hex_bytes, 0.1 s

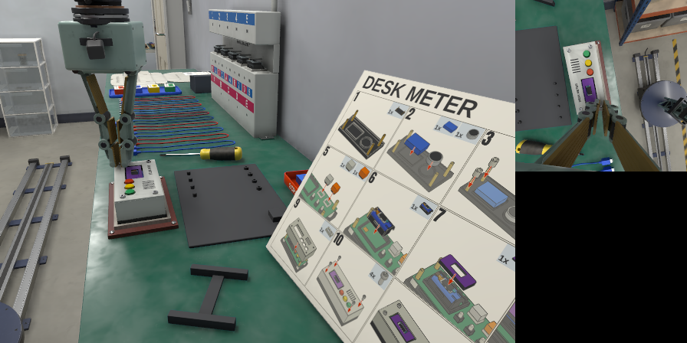R -264 266 695, 0 100 0, -100 0 -2, 8. Base. Camera 346, 1 40 92, 100 -1 0

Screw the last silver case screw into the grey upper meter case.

80080080080B7F99FAF53800800800
